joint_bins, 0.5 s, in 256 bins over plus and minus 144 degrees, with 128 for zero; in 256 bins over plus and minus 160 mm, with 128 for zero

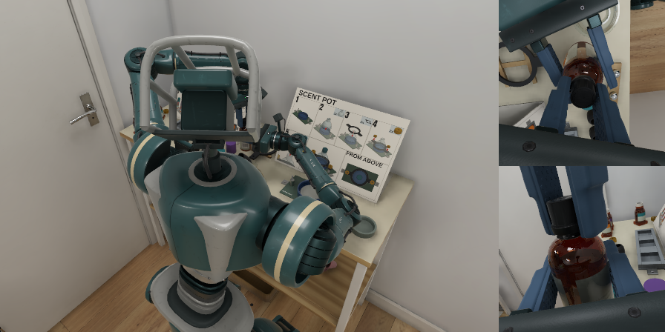R joints 56 -2 -63 72 -52 47 -75, 413 247 184, -28 96 0, 96 28 0, 44. L joints 137 48 -124 106 120 -85 119, 420 233 231, -1 -2 -100, -94 33 1, 24. Torso joints 388. Base. Camera -338 -396 855, 60 48 -64, 62 -79 -2

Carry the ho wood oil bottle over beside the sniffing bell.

128 128 128 128 128 128 128 82 130 128 125 129 129 130 160 34 128 128 128 128
